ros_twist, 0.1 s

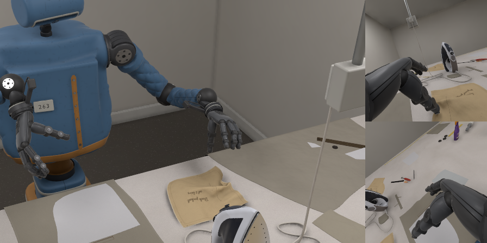R 519 -107 267, 43 69 -58, 60 -70 -39, 96, tips 17 -13 122, 29 106 124, 6 107 125, -18 107 121. L 500 428 136, 61 -32 -73, -79 -17 -59, 93, tips 17 8 123, 29 -101 125, 6 -102 125, -17 -101 121. Camera 1659 -324 1022, -77 40 -50, 45 89 3

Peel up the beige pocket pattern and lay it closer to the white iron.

finished: true
